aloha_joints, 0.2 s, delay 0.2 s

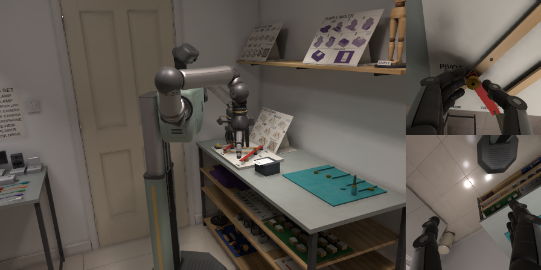R joints 163 60 -142 129 -84 33 55, 379 -346 374, 0 -1 -100, 0 100 -1, 126, tips 0 -75 145, 23 74 147, 0 74 147, -23 74 147. L joints 25 107 -76 88 -41 17 -155, 211 718 73, 0 -1 -100, 56 -83 0, 32, tips 0 26 145, 23 -24 147, 0 -24 147, -23 -23 146. Torso joints 791. Base. Camera 504 -1627 800, -21 94 -27, 98 20 -5
[0.437, 1.867, -1.320, 1.532, -0.714, 0.303, -2.703, 0.26, 0.000, 0.026, 0.145, 0.023, -0.024, 0.147, 0.000, -0.024, 0.147, -0.023, -0.023, 0.146, 2.844, 1.051, -2.479, 2.260, -1.473, 0.572, 0.965, 1.00, 0.000, -0.075, 0.145, 0.023, 0.074, 0.147, 0.000, 0.074, 0.147, -0.023, 0.074, 0.147, 0.791, 0.000, 0.000, 0.000]

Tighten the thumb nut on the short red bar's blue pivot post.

[0.520, 1.861, -1.368, 1.530, -0.748, 0.280, -2.132, 0.25, 0.000, 0.026, 0.145, 0.023, -0.023, 0.146, 0.000, -0.024, 0.147, -0.023, -0.023, 0.146, 2.845, 1.051, -2.479, 2.260, -1.473, 0.572, 0.965, 1.00, 0.000, -0.075, 0.145, 0.023, 0.074, 0.147, 0.000, 0.074, 0.147, -0.023, 0.074, 0.147, 0.791, 0.000, 0.000, 0.000]
